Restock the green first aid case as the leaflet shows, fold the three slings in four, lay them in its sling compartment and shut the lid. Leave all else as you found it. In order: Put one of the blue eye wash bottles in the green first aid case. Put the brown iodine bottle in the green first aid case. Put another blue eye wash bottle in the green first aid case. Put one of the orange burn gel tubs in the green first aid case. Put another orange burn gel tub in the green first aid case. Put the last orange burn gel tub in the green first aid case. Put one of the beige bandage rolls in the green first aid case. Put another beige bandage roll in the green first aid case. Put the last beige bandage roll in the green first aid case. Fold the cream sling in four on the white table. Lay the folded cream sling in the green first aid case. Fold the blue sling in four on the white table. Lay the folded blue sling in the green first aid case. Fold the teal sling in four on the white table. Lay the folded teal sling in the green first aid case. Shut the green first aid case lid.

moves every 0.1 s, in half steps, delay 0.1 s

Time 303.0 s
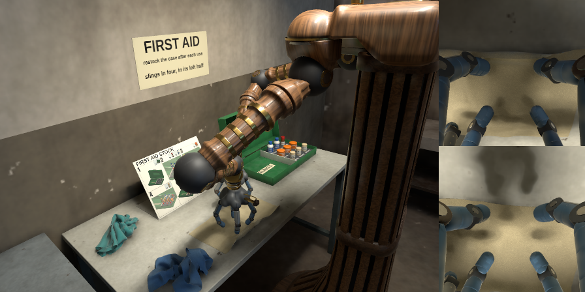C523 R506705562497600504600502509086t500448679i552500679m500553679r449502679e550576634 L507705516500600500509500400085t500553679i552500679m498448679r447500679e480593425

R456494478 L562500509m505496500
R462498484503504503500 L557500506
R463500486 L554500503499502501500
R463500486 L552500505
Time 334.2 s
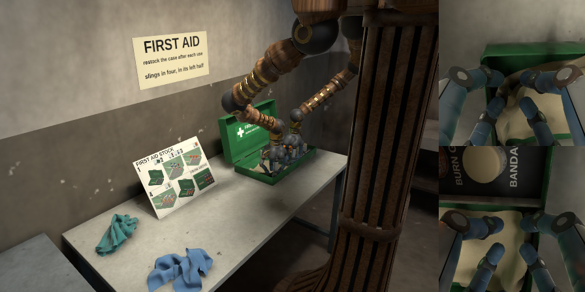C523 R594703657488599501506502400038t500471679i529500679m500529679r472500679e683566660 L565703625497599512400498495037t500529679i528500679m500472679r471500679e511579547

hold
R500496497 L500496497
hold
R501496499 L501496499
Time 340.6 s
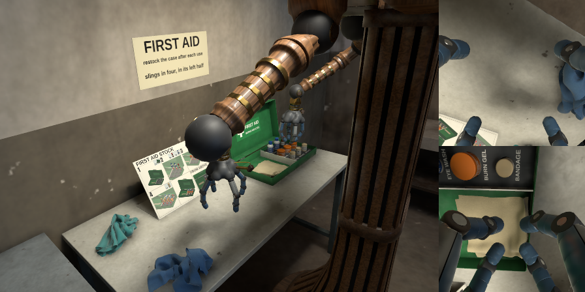C523 R596670661492600500506500400037t500471679i529500679m500528679r472500679e688542668 L495667506500600500553500415149t500584679i584500679m500416679r415500679e491563410

L467502429499468501500
L467502429499468501500e539480451
L467504432500468500500
L469504438500472500500
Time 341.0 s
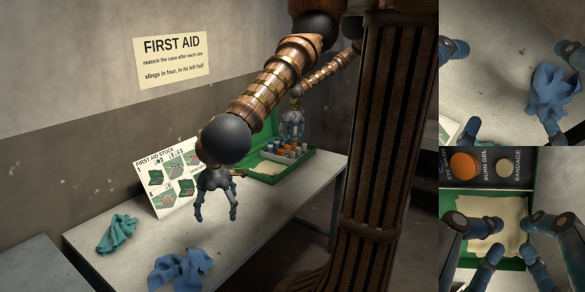C523 R596670661492600500506500400037t500471679i529500679m500528679r472500679e688542668 L488668491500600500572500431149t500584679i584500679m500416679r415500679e501558397

L474502445500476500500
L483500463500484500500
L492500477499490501500
L494500489
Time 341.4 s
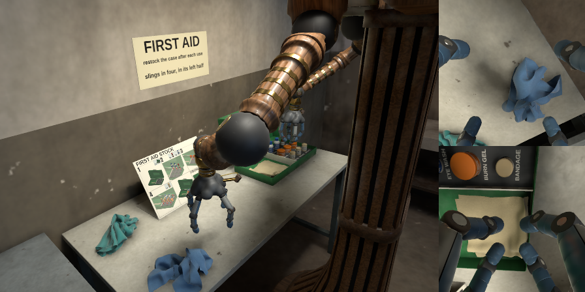C523 R596670661492600500506500400037t500471679i529500679m500528679r472500679e688542668 L483669480500600500582500443149t500584679i584500679m500416679r415500679e509556389

L499500496
L501500499500500500500
hold
Lt500496500i498500500m500502500r502500500
L500498497500502500500t500490500i492500500m500507500r507500500
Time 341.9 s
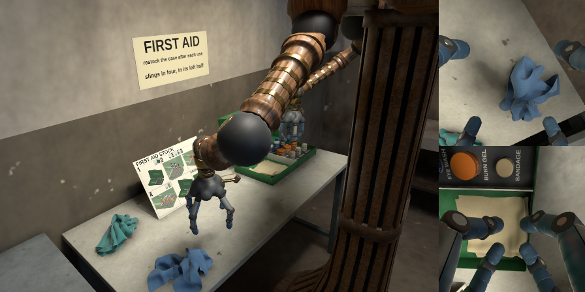C523 R596670661492600500506500400037t500471679i529500679m500528679r472500679e688542668 L482669480500600500583500445149t500584679i584500679m500416679r415500679e510556389

L499498496500506500500t500487500i489500500m500511500r511500500
L496500490500512500500t500491500i489500500m500511500r511500500
L493502484500516500500i489500500m500511500r511500500
L492502483500518500500t500498500i488500500m500512500r511500500
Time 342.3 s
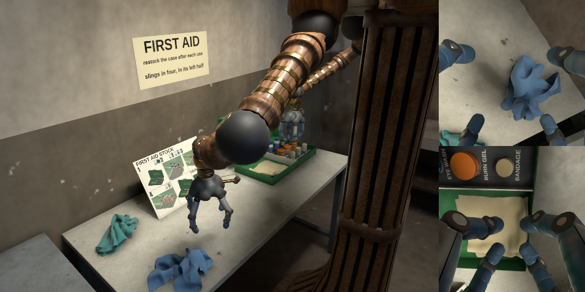C523 R596670661492600500506500400037t500471679i529500679m500528679r472500679e688542668 L482669479500600500580500440127t500572679i574500679m500425679r425500679e509554389

L490502482500522500500t500496500i488500500m500512500r512500500
L489502480500524500500t500491500i488500500m500512500r512500500
L489502480500522500500t500488500i488500500m500512500r512500500
L490502482501522501500t500488500i487500500m500513500r513500500
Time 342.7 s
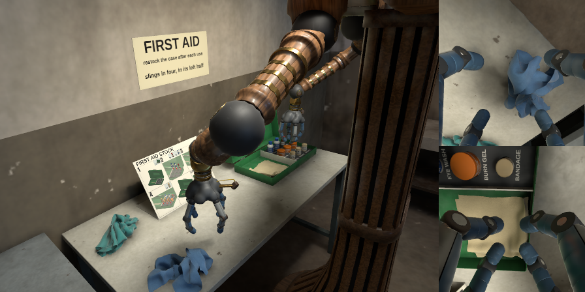C523 R596670661492600500506500400037t500471679i529500679m500528679r472500679e688542668 L479670475500600499571500430112t500569679i563500679m500437679r436500679e506549388

L490502479500522500500t500487500i487500500m500513500r513500500
L492502480500522500500t500487500i487500500m500513500r513500500
L489502480500522500500t500487500i494500500m500506500r507500500
L489502480500524500500i494500499m500506499r506500499
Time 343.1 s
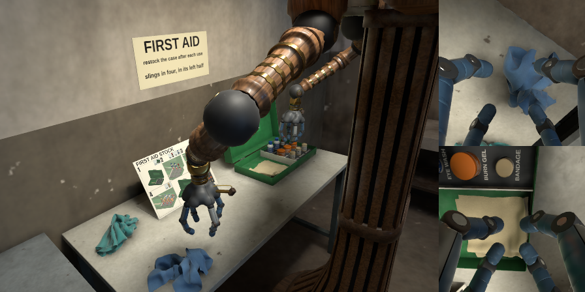C523 R596670661492600500506500400037t500471679i529500679m500528679r472500679e688542668 L476670471500600500556500417077t500551679i546500679m500454679r453500679e504543388

L489502480500524500500t500494499r504500499
L490502482500522500500i494500498m500506498r506500498
L490502482501522499500t500492497i488500496m500512496r512500496
L490502479500522500500t500498500i498500500m500502500r502500500
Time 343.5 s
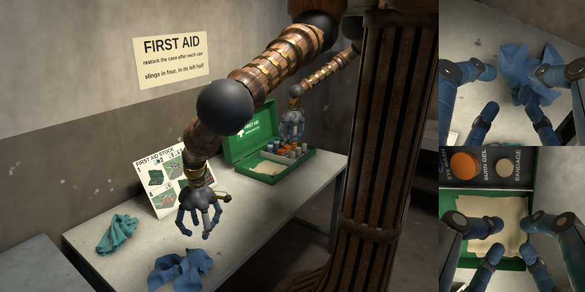C523 R596670661492600500506500400037t500471679i529500679m500528679r472500679e688542668 L474671467500600500540500408062t500541679i540500678m500460678r459500678e501538388

L490502482500522500500t500494498i494500498m500506498r506500498
L490502482500524500500t500502501i506500502m500494502r495500502
L490502479500522500500t500502501i505500502e484476507
L489502480500522500500r495500502e484476507
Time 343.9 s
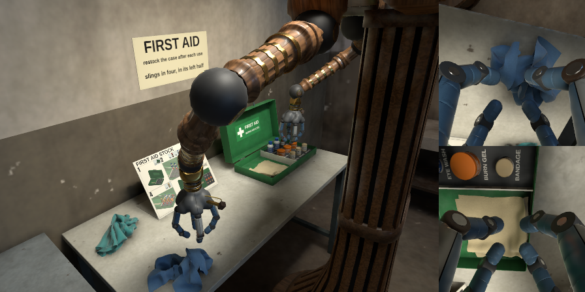C523 R596670661492600500506500400037t500471679i529500679m500528679r472500679e688542668 L471672463500600500525500403051t500536677i534500677m500466677r465500677e498533389

L489502480500522500500e482474510
L490502482500522500500e483480511
L490502482500522500500
L489500480501524501500
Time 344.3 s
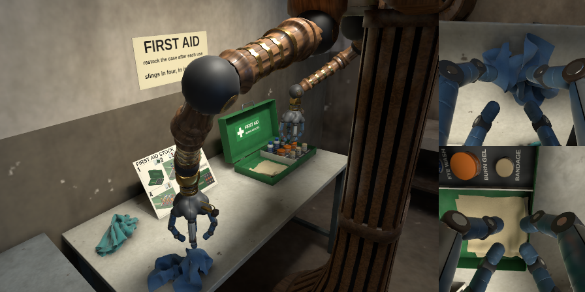C523 R596670661492600500506500400037t500471679i529500679m500528679r472500679e688542668 L469673459500600500508500400059t500539679i539500679m500461678r461500678e495528390

L490502482500524500500e501492496
L492502480500522500500e511508492
L492504480500522500500e507506496
L492504483500522500500e494498506
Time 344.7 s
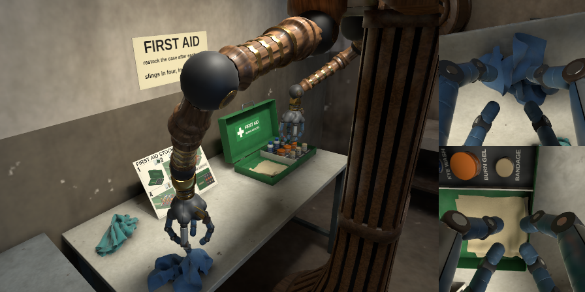C523 R596670661492600500506500400037t500471679i529500679m500528679r472500679e688542668 L466674454500600500488500401059t500539679i539500679m500461678r461500678e495526390

L492506486499522501500e497502503
L493508487499522501500e509514494
L494508489499522499500e504514499
L496508487499522499500
